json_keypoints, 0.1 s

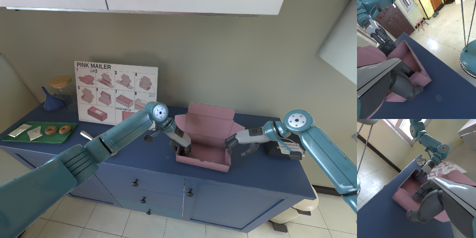R 509 -150 873, 1 14 -99, 7 99 14, 36, tips 15 21 124, 21 71 125, 4 72 125. L 505 75 820, 1 9 -100, 1 100 9, 3, tips 15 -38 122, 19 -56 124, 7 -57 122. Base. Head 10 44. Camera 148 14 1363, 71 13 -69, 18 -98 0
{"right": {"points": [508.0, -166.6, 991.7, 507.5, -177.5, 869.1, 511.4, -122.6, 876.8], "thumb": [15.1, 21.1, 124.0], "index": [21.4, 71.2, 125.2], "middle": [4.2, 72.1, 125.2]}, "left": {"points": [503.9, 63.6, 939.3, 504.7, 86.5, 820.9, 504.4, 63.4, 818.8], "thumb": [14.5, -38.2, 122.4], "index": [19.1, -55.8, 123.8], "middle": [7.2, -56.9, 122.3]}, "base": [0.0, 0.0, 0.000], "head": [0.176, 0.767]}

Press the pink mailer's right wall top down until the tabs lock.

{"right": {"points": [508.1, -164.7, 976.0, 506.8, -180.6, 853.7, 511.1, -123.9, 859.6], "thumb": [15.2, 20.7, 123.8], "index": [20.4, 75.2, 126.2], "middle": [4.1, 72.4, 125.3]}, "left": {"points": [504.8, 63.8, 937.5, 505.3, 85.2, 819.0, 505.0, 65.3, 817.1], "thumb": [18.8, -66.7, 108.3], "index": [19.5, -34.0, 112.8], "middle": [5.2, -40.9, 112.4]}}
